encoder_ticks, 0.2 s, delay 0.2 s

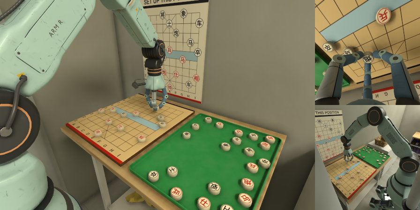R joints -3 32 91 -1 46 -21, 516 24 57, -1 0 -100, 91 41 -1, 26, tips 0 -20 146, 20 11 146, -17 10 147. Torso joints 189. Base. Camera -104 -380 413, 76 49 -43, 52 -85 -4
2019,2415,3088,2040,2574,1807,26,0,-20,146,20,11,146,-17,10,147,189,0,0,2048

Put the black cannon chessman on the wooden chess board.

1992,2457,3040,2042,2574,1876,11,0,-15,144,14,9,144,-11,7,144,189,0,0,2048
